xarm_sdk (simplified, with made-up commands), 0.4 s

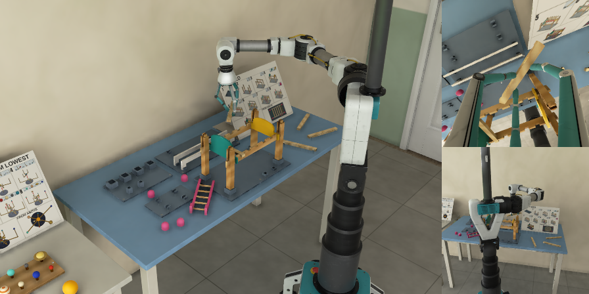R 577 -405 200, -6 -5 -100, -99 -12 6, 47, tips 0 -4 196, 37 22 200, -37 22 200. Base. Camera 92 1671 1296, 21 -83 -52, -97 -25 0
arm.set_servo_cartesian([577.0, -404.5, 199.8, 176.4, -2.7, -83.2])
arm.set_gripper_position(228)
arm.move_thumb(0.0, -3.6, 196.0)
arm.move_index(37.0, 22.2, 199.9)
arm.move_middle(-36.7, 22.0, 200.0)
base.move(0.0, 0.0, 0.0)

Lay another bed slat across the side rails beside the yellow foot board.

arm.set_servo_cartesian([507.8, -331.8, 202.5, 172.9, -2.1, -47.6])
arm.set_gripper_position(155)
arm.move_thumb(0.0, 5.0, 192.4)
arm.move_index(32.4, 13.7, 198.9)
arm.move_middle(-33.0, 13.8, 199.0)
base.move(0.0, -0.1, 0.0)
